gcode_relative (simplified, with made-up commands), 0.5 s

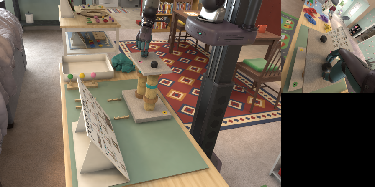R 368 -66 310, 1 0 -100, 50 86 0, 44, tips 15 17 124, 23 76 125, 6 77 125, -10 40 66, -21 40 59. Base. Camera 795 1062 773, -30 -81 -51, -95 31 8

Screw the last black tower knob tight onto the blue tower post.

G91 G1 X0.4 Y-0.2 Z-0.1 A0.0 B0.1 C59.3 S44.7
